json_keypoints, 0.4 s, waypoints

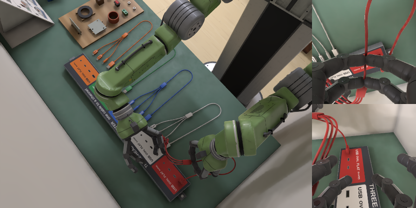R 635 -76 103, 29 85 -44, 95 -33 -1, 88, tips 18 -46 147, 18 58 147, -18 20 150, -18 -27 147. L 560 52 146, 13 -11 -99, 62 78 -1, 0, tips 19 8 131, 18 -5 131, -18 -6 132, -18 7 132. Base. Camera 781 -5 980, -32 -17 -93, -61 79 6
{"right": {"points": [600.9, -178.0, 155.2, 584.4, -58.3, 103.4, 686.3, -93.4, 101.9], "thumb": [18.4, -46.2, 146.7], "index": [18.4, 57.6, 146.7], "middle": [-18.4, 20.1, 150.4], "ring": [-18.4, -27.5, 147.0]}, "left": {"points": [544.8, 64.8, 264.2, 566.2, 59.6, 145.9, 553.8, 43.9, 146.0], "thumb": [18.6, 8.2, 131.3], "index": [18.4, -4.7, 131.3], "middle": [-18.4, -6.0, 131.6], "ring": [-18.4, 7.5, 131.7]}, "base": [0.0, 0.0, 0.000]}

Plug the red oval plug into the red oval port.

{"right": {"points": [616.6, -208.6, 147.5, 618.6, -87.2, 96.7, 714.4, -136.8, 96.4], "thumb": [18.4, -45.6, 147.1], "index": [18.4, 58.2, 146.7], "middle": [-18.4, 19.4, 150.8], "ring": [-18.4, -26.7, 148.6]}, "left": {"points": [591.2, 67.6, 258.4, 612.9, 60.2, 140.2, 599.1, 45.7, 140.3], "thumb": [18.6, -6.8, 121.3], "index": [18.4, 16.3, 115.4], "middle": [-18.4, 16.0, 115.6], "ring": [-18.4, -14.5, 115.7]}, "base": [-0.4, -0.6, 0.000]}
